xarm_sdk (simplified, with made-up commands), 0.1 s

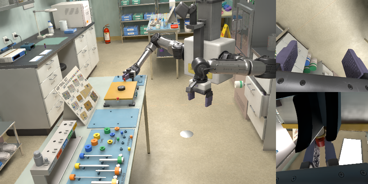R 335 -563 85, 92 40 -1, -40 92 0, 15. L 525 358 264, 0 0 -100, 0 -100 0, 94. Base. Camera 1450 1110 864, -54 -73 -42, -78 62 -8
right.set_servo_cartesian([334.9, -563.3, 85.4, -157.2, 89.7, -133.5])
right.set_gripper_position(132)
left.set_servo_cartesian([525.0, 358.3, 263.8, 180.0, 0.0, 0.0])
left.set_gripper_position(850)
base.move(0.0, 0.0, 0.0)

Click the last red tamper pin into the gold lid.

right.set_servo_cartesian([334.9, -563.3, 81.0, -168.3, 89.6, -144.5])
right.set_gripper_position(0)
left.set_servo_cartesian([524.9, 358.3, 263.8, 180.0, 0.0, 0.0])
base.move(-0.1, -0.1, 0.0)
